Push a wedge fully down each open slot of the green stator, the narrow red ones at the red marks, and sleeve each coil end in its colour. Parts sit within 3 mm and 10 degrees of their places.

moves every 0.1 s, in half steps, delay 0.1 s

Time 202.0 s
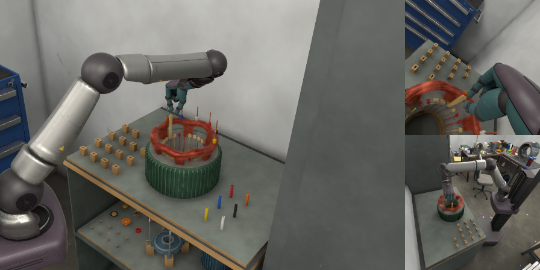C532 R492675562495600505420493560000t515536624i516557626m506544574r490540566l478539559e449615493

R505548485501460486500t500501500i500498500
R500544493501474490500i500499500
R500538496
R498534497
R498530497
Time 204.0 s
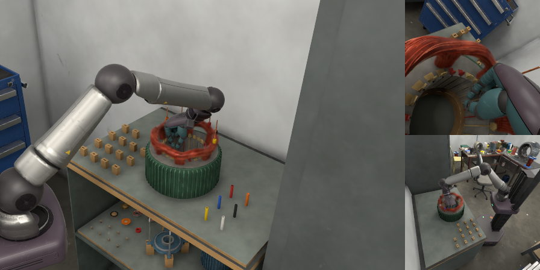C532 R494707560501600509409498541000t515537624i516555626m506543574r490540566l478539559e456623498

hold
R500512496e493502511
R501494497
R504468495494502497500i500502500
R508438491496506498500
R521398481499520498500m500500499
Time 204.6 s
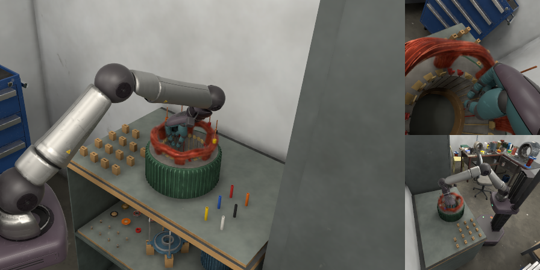C532 R494703559502600506409499542000t515537624i516557625m506543576r490540566l478539559e454622498

R538376469498534501500i500499500
R562374455498544501500
R582384441498548501500m500500499
R598402430499548503500
R609418421499548503500t500494500i499507500e536514470
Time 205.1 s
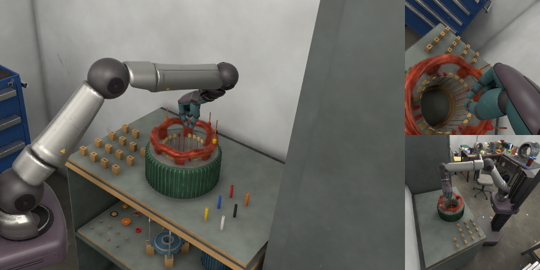C532 R506680551503600504424499565000t515537624i516556625m506543575r490540566l478539559e453617491

R618442416499548503500t500492500i499508500
R623464413497548502500t500493500
R625494412497548502500
R621524414498548501500
R611560420499548503500
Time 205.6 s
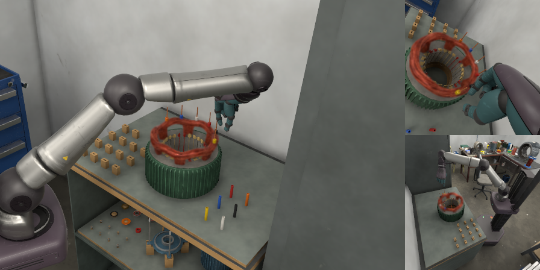C532 R533670533502600502452499588008t515530624i515563625m506543575r490540566l478539559e463623484

R598588430499548503500
R578616443498548501500
R558634457498548501500
R539644471498548501500e505510504
R524646482498548501500
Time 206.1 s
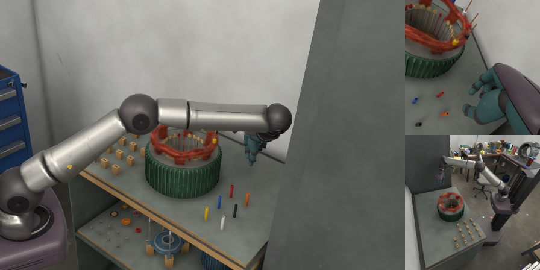C532 R552693520500600501487499599009t515530624i515563625m506543575r490540566l478539559e473632478

R512624489497540499500
R503594494499530498500
R498552497499516498500
hold
R498504501
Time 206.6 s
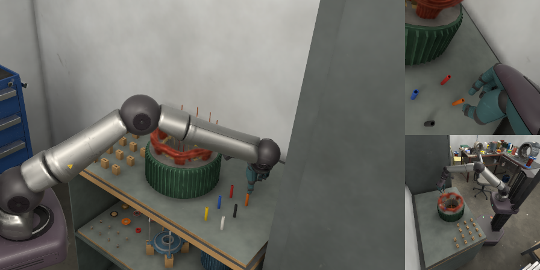C532 R554715518499600500512500599009t515530624i515563625m506543575r490540566l478539559e473633479

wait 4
R497500499
hold
hold
R497498499
hold
hold
R498512501
R497526502
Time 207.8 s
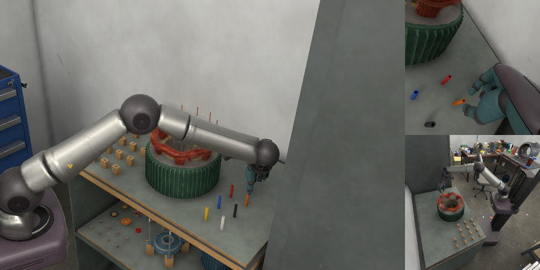C532 R554715518499600500512500599009t515530624i515563625m506543575r490540566l478539559e473633479

R497536502
R498534501t500505500i500496500
R497526499
R497516499t500505500i500496500
R499508498t500505500i501495500
